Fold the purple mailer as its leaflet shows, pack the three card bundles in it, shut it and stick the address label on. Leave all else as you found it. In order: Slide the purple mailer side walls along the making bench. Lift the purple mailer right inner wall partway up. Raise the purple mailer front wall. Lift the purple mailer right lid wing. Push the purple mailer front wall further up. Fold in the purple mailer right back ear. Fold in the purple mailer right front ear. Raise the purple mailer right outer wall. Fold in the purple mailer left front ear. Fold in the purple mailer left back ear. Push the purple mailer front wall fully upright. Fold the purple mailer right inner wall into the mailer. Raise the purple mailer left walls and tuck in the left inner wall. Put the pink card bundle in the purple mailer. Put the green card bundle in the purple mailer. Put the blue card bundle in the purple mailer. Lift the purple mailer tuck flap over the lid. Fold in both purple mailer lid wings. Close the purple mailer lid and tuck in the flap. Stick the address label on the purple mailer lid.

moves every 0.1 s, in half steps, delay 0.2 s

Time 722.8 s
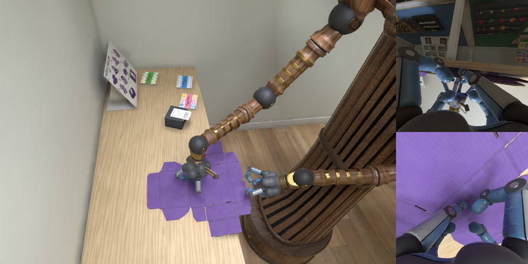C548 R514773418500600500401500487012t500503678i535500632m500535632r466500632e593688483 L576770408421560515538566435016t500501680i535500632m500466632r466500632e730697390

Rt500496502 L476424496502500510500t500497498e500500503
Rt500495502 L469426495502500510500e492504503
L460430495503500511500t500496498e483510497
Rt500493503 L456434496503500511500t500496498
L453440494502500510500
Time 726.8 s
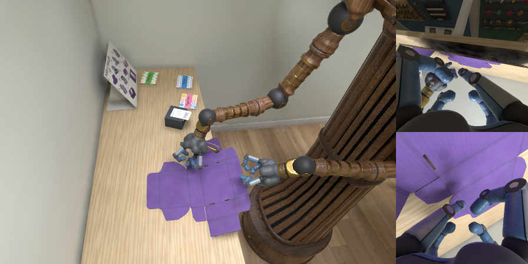C548 R502763438468589469419457460015t500500679i535500632m500535632r466500632e618704502 L567748410424562520543570443015t500500679i535500632m500466632r466500632e727699393

R477496544485480524500 L449504506
R478496546483478526500 L449508509503500497500
R480496544482478524500 L451514508504500499500
R477494544483480523500 L452518509504500499500
R478494543485480524500 L456520508
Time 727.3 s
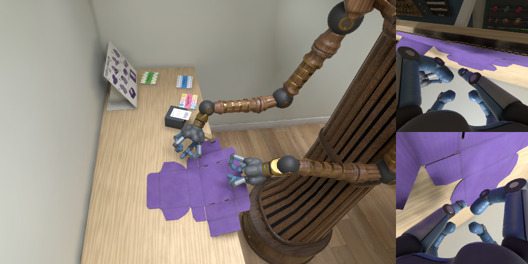C548 R495762450458575449441434453015t500500679i535500632m500535632r466500632e626706506 L552750412426564522546571447015t500500679i535500632m500466632r466500632e710705392

R477494544485480524500 L460526503501500499500
R478496543483480523500 L466530501
R479502533486482520500 L480530500503500500500
R482510519489484517500 L494528500
R484524496493490510500 L506526500
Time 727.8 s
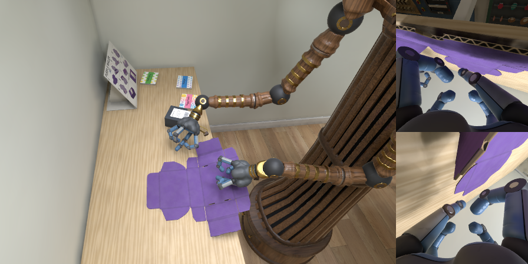C548 R487761461455555429468416456015t500500679i535500632m500535632r466500632e622704513 L541759414427564523547572449015t500500679i535500632m500466632r466500632e696709390

R488534478 L511524500
R497524480 L510514498
R501506493
hold
hold
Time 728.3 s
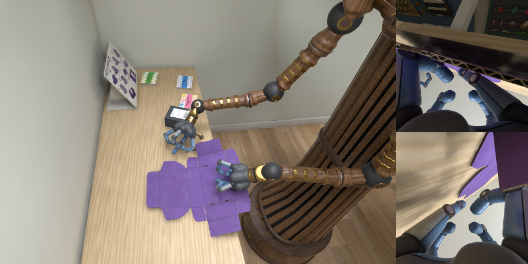C548 R484767459456550425474413457015t500500679i535500632m500535632r466500632e616702514 L542764414427564524547572449015t500500679i535500632m500466632r466500632e697708390

hold
hold
R503498497499500501500
R504496496
L503498497
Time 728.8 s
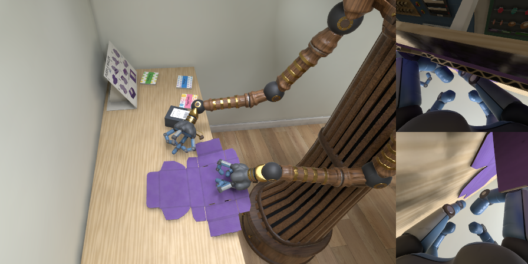C548 R484767459456550426474414457015t500500679i535500632m500535632r466500632e616702514 L542764414427564524547572449015t500500679i535500632m500466632r466500632e697708390

hold
hold
hold
L509512503
R501498499 L514524503
L516528501
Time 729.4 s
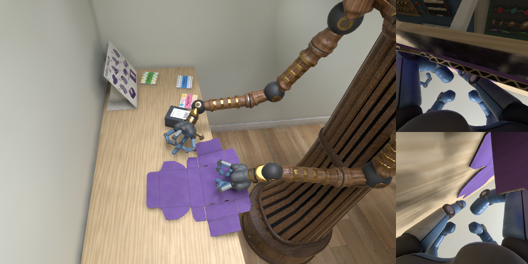C548 R485766459456550425474413457015t500500679i535500632m500535632r466500632e616702514 L542764414427564524547572449015t500500679i535500632m500466632r466500632e697708390

L514528500
L511528500
L507526501
L504520501
L503516500
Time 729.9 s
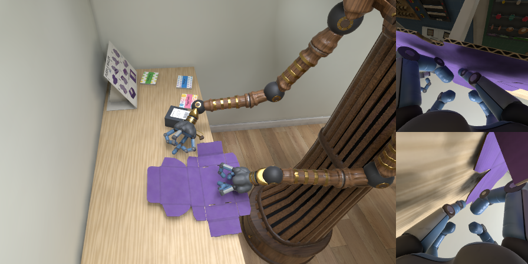C548 R485766459456550425474413457015t500500679i535500632m500535632r466500632e616702514 L545772414427564524547572449015t500500679i535500632m500466632r466500632e699708390

L503514500
L503512500t500505503
hold
hold
Lt500511506
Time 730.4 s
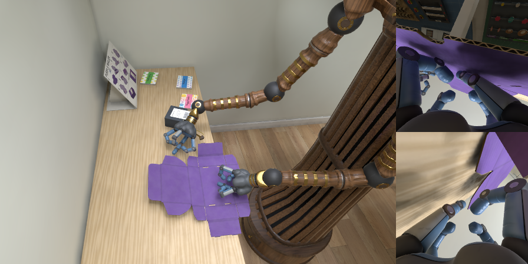C548 R485766459456550425474413457015t500500679i535500632m500535632r466500632e616702514 L545775414427564524547572449007t500493675i535500632m500466632r466500632e699708390

Lt500513506
R497500494 Lt500514507
R477510469
R461520445e439474494 L501508501t500512507
R474514441503502500500e456480491 L501510501500500497500t500513507
R496500449e490496487 Lt500514508
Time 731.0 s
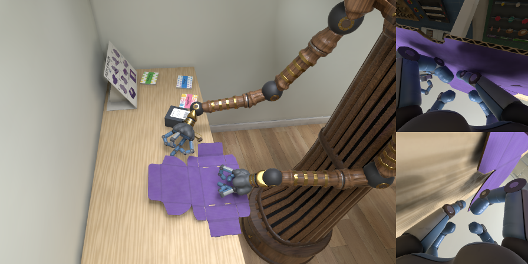C548 R481768454456549425475413458015t500500679i535500632m500535632r466500632e612701513 L545775414427564524546572449009t500494675i535500632m500466632r466500632e698708390

R509484464e510506490 Lt500516509
R512470481 Lt500517509
R514460494 Lt500520510
R517454500 Lt500520510
R524446501 Lt500522510
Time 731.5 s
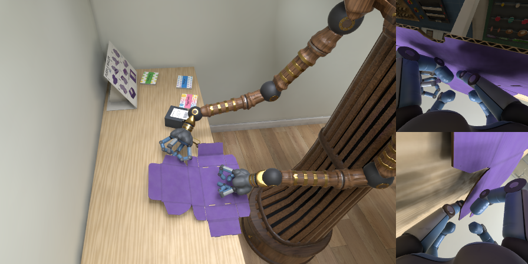C548 R480765444455550426474414457015t500500679i535500632m500535632r466500632e610699511 L545775414427564524547572449009t500494675i535500632m500466632r466500632e698708390

R531442502500498500500 Lt500522510
R535444504500494500500 Lt500522510
R538446504500492500500
R544450504500490500500 Lt500522511
R550454506501488499500 Lt500523511
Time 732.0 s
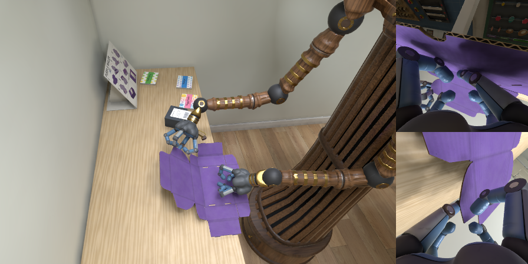C548 R488751445457551426475414456016t500499679i535500632m500535632r466500632e620704511 L545775414427564524547572449011t500496676i535500632m500466632r466500632e698708390

R552458506500486497500 Lt500525511
R557464505500486497500 Lt500524510
R559470505501486499500 Lt500525511
R562476505501486499500t500502499 Lt500526511
R564482506501488499500
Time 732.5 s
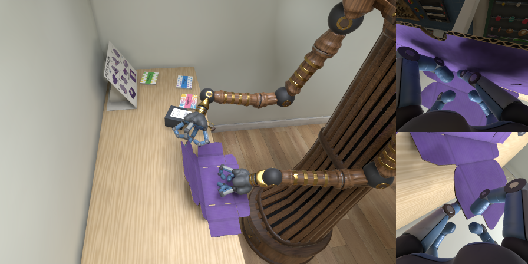C548 R502740447465552422479415452016t500499679i535500632m500535632r466500632e630707510 L545774414427564524547572449011t500497676i535500632m500466632r466500632e698708390

R565488507501488499500 Lt500527512
R565496507 Lt500525511
R567502506
R568506505 Lt500526511
R564512506 Lt500527512
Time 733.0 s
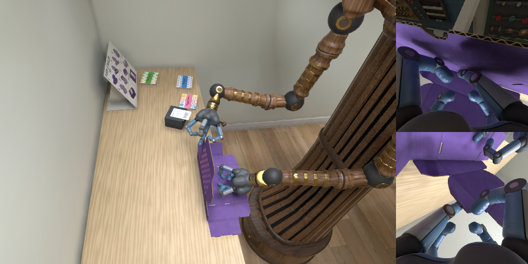C548 R522737450472553420483415449015t500500678i535500632m500535632r466500632e645710503 L545774415427564524547573449012t500497676i535500632m500466632r466500632e698708390

R554514505
R535512504 Lt500527512
R500500500
R465490494t500499500 Lt500526511
R435486490
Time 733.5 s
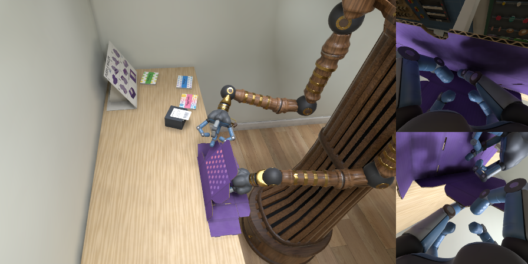C548 R533739451472553420483415450014t500501678i535500632m500535632r466500632e656710498 L545774415427564524547573449013t500498677i535500632m500466632r466500632e698708390

R416486489
R405496486499506501500t500499501 Lt500525511
R401510485499512501500
R405524486497516503500t500499501 Lt500524511
R412534487497518503500e447486521 Lt500523511
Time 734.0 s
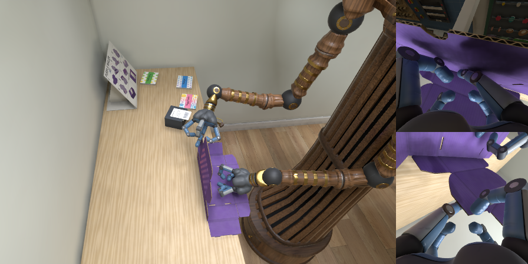C548 R512737448471553420482415450015t500500679i535500632m500535632r466500632e638709507 L545774415427564524547572449013t500498676i535500632m500466632r466500632e698708390

R425544489497518503500 Lt500522511
R435552493499518501500
R449552492499516501500 Lt500525511
R460548495500514503500
R473540496
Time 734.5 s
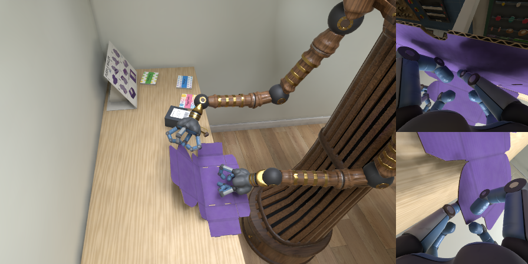C548 R490749445460551424475414456016t500499679i535500632m500535632r466500632e622704512 L545774415427564524547572449012t500497677i535500632m500466632r466500632e698708390

R483528497t500501499 Lt500526511
R492514500
R499504499 Lt500527511
hold
Lt500528511
